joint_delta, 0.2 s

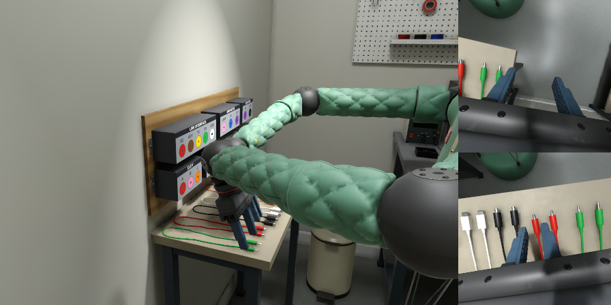R joints 89 4 -100 83 -69 87 -109, 671 231 831, -38 -4 -93, -11 99 0, 22. L joints 95 67 -103 110 -77 97 -137, 640 420 871, -37 0 -93, 0 100 0, 60. Torso joints 584. Base. Camera 424 1116 1321, 34 -89 -30, -93 -36 1

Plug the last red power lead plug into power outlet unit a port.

R499500500500500500500500 B500500500
